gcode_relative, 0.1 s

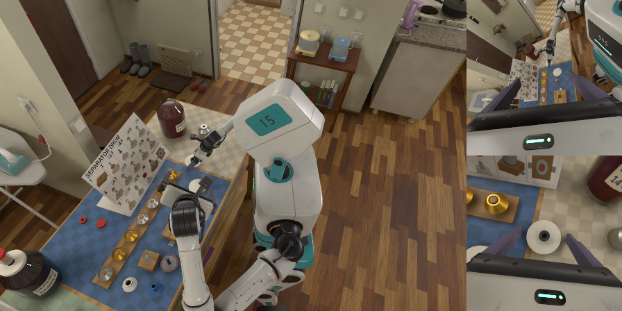R 459 -388 19, 50 -15 -85, -28 -96 0, 119. L 355 98 516, 15 -78 -61, -89 17 -43, 128. Camera 197 592 1269, 3 -63 -77, -100 -4 0

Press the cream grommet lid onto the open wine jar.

T1 G91 G1 X0.0 Y0.0 Z0.0 A0.0 B0.0 C0.0 S79.0
